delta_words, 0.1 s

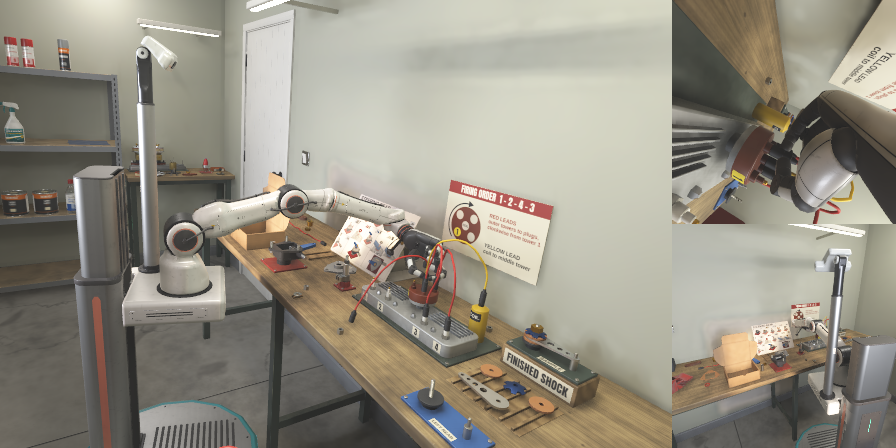R 339 537 1323, -16 35 -92, 98 12 -12, 2, tips 23 50 154, 26 82 158, 9 64 89, -14 61 79, -32 60 72. Base. Camera 681, 2 27 96, 100 -8 0

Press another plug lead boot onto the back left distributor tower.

R left 1 up 1 near 1 tipaway 0 open 2t500499500i499501499m500500500r500501499l501500500 B500500500
